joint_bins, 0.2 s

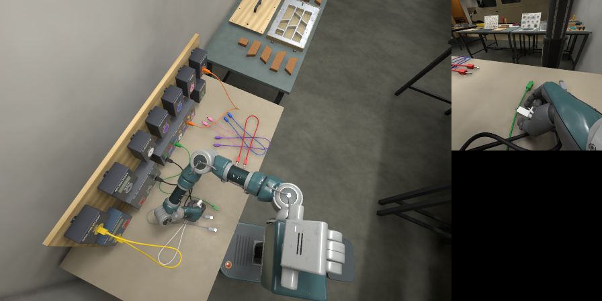R joints 79 23 -121 79 -68 97 81, 384 -173 15, -15 -60 -78, -97 25 -1, 15, tips 15 26 125, 16 68 126, 7 43 74, -10 41 66, -21 39 60. Torso joints 777. Base. Camera 318 34 1211, -2 -40 -91, -98 -16 9

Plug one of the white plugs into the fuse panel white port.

128 128 128 128 128 128 128 21 128 133 128 129 124 128 128 128 128 128 128 128 128 128 128 128 128 128 128
